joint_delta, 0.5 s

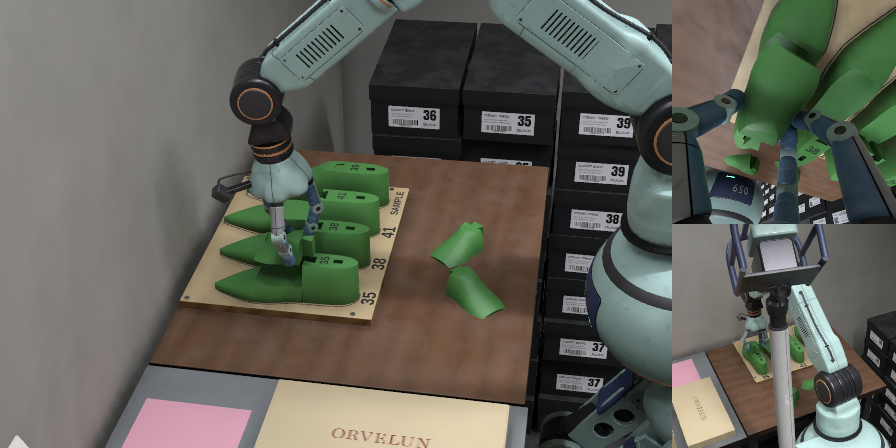R joints -7 36 87 -3 57 98, 504 62 903, -14 -4 -99, 2 -100 3, 36, tips 0 -49 147, 8 13 148, -9 12 148. Torso joints 265. Base. Camera 113 1403 1858, 20 -81 -56, -98 -21 -4

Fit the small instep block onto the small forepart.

R498504511496479503485t500534491i494478492m505480493 B500500500
